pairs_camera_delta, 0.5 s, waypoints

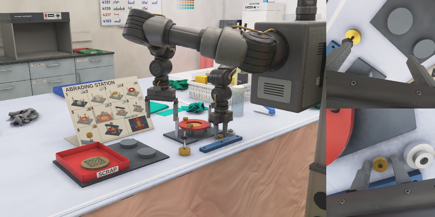R 276 132 1640, 2 96 27, 86 -16 48, 40. L -6 34 1427, 1 96 28, -93 -9 36, 110. Base. Camera 596, -2 -96 -28

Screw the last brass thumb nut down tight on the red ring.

R: position x=+0 y=+0 z=+0 rotation rx=+0.0 ry=-0.1 rz=+0.1 grip=-26 | L: position x=+0 y=+0 z=+0 | base forward=+0 left=+0 turn_left=+0.0
